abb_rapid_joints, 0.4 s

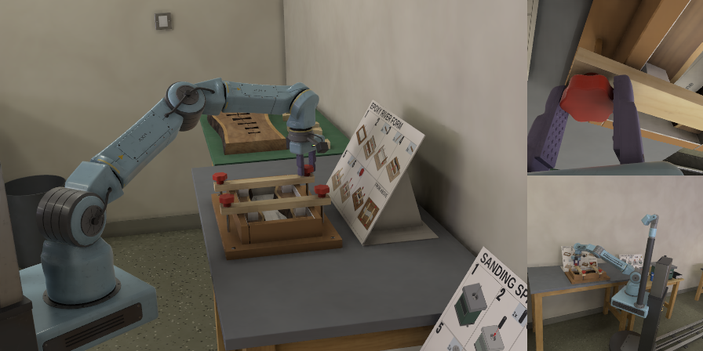R joints -17 63 -51 53 -106 -96 93, 735 -17 110, 0 0 -100, -100 -7 0, 36. Torso joints 500. Base. Camera -559 -1313 693, 63 71 -31, 74 -67 -5
MoveAbsJ [-17.1,63.2,-51.5,53.2,-105.9,-95.9,92.6], vmax, fine, tool0;
g_MoveTo 36.2;
Set_torso [499.6];
Set_base [0.0,0.0,0.0];

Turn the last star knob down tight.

MoveAbsJ [-17.4,64.0,-52.9,52.2,-103.9,-97.1,124.5], vmax, fine, tool0;
g_MoveTo 26.9;
